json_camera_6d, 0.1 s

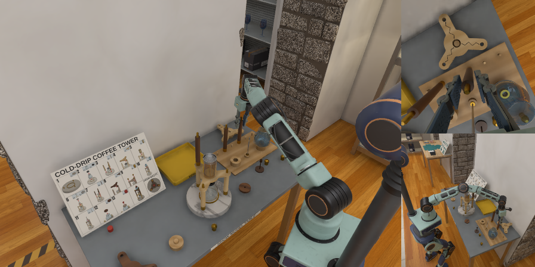R 220 -55 1576, -5 70 71, 90 -28 34, 31. Base. Camera 1846, -1 -78 -62
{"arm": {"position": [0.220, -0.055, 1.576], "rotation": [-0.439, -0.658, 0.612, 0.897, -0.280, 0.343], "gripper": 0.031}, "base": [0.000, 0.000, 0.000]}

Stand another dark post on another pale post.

{"arm": {"position": [0.220, -0.055, 1.576], "rotation": [-0.439, -0.658, 0.612, 0.897, -0.280, 0.343], "gripper": 0.011}, "base": [0.000, 0.000, 0.000]}
